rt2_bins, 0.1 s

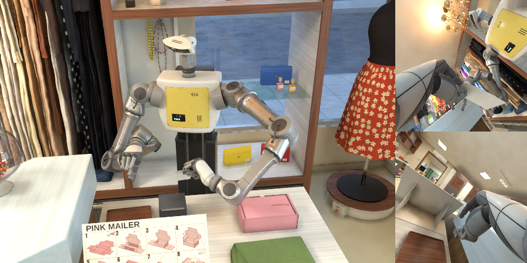R 575 -157 241, 64 0 -77, 77 0 64, 18, tips 15 27 134, 17 74 135, 7 47 80, -11 44 71. L 539 61 265, -36 -83 -44, 30 34 -89, 0, tips 18 -44 133, 22 -54 135, 7 -48 68, -11 -46 60. Base. Camera 1857 339 1118, -88 -15 -45, -15 99 -3

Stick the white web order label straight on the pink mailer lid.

0 128 128 134 128 128 128 211 128 128 128 128 128 128 128 128 128 128 128 128 128 128 134 128 128 128 255 129 128 128 128 128 128 128 128 128 128 128 128 128 128 128
